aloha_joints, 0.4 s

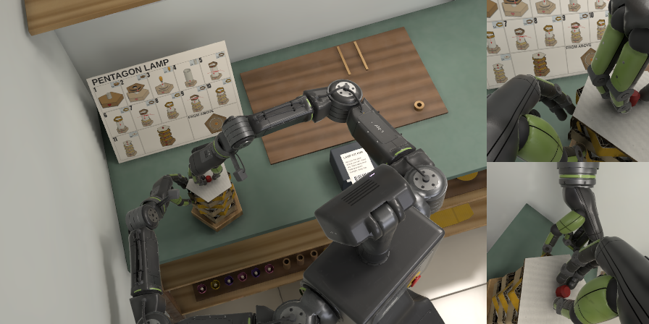R joints 86 17 -76 90 73 -68 16, 514 63 212, 5 -3 -100, 56 83 0, 15, tips 14 31 125, 24 61 125, 6 62 126, -10 42 58, -22 41 53. L joints 78 47 -82 85 109 -46 12, 552 121 155, -25 -52 -82, -90 43 0, 38, tips 15 -20 124, 24 -73 126, 6 -73 125, -10 -40 66, -22 -39 60. Torso joints 386. Base. Camera -182 429 1740, 38 -27 -88, -71 -70 -9
[1.358, 0.828, -1.427, 1.490, 1.905, -0.799, 0.216, 0.39, 0.015, -0.020, 0.124, 0.024, -0.073, 0.126, 0.006, -0.073, 0.125, -0.010, -0.040, 0.066, -0.022, -0.039, 0.060, 1.499, 0.296, -1.330, 1.572, 1.266, -1.181, 0.283, 0.16, 0.014, 0.031, 0.125, 0.024, 0.061, 0.125, 0.006, 0.062, 0.126, -0.010, 0.042, 0.058, -0.022, 0.041, 0.053, 0.386, 0.000, 0.000, 0.000]

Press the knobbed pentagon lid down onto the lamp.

[1.358, 0.828, -1.427, 1.490, 1.905, -0.799, 0.216, 0.40, 0.015, -0.020, 0.124, 0.024, -0.074, 0.126, 0.006, -0.073, 0.125, -0.010, -0.040, 0.066, -0.021, -0.039, 0.060, 1.534, 0.289, -1.304, 1.560, 1.299, -1.216, 0.274, 0.41, 0.015, 0.019, 0.124, 0.024, 0.074, 0.125, 0.006, 0.074, 0.125, -0.010, 0.041, 0.063, -0.022, 0.040, 0.057, 0.386, 0.000, 0.000, 0.000]
